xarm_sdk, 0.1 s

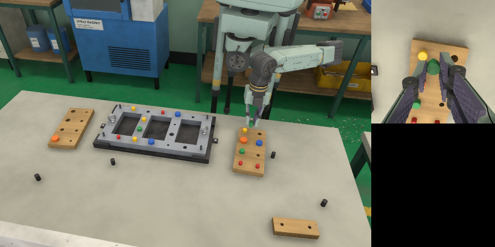R 502 164 86, 0 1 -100, -39 92 0, 18. Base. Camera 1380 324 806, -67 -34 -66, -46 89 1
arm.set_servo_cartesian([502.5, 163.6, 86.5, 179.8, 0.2, -157.0])
arm.set_gripper_position(126)
base.move(0.0, 0.0, 0.0)

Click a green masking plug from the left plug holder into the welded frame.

arm.set_servo_cartesian([514.0, 108.7, 97.5, 180.0, 0.0, -157.0])
arm.set_gripper_position(0)
base.move(0.0, -0.2, 0.0)
